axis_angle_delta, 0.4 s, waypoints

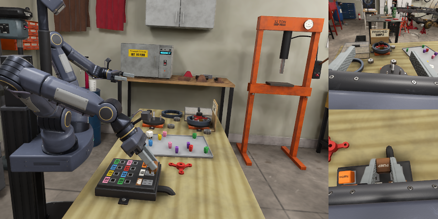R 470 -540 93, 64 -12 -76, -20 -98 -1, 27. L 360 271 265, 94 -34 -7, -35 -94 -6, 110. Base. Camera 411 -1292 472, 11 96 -25, 99 -10 5

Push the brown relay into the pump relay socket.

right position: -1.8 -2.6 -1.4; rotation: -0.30 0.23 0.93 1.4; gripper: 0.1
left position: 0.0 0.0 0.0; rotation: -0.69 -0.17 0.71 0.1
base: 0.0 0.0 0.0
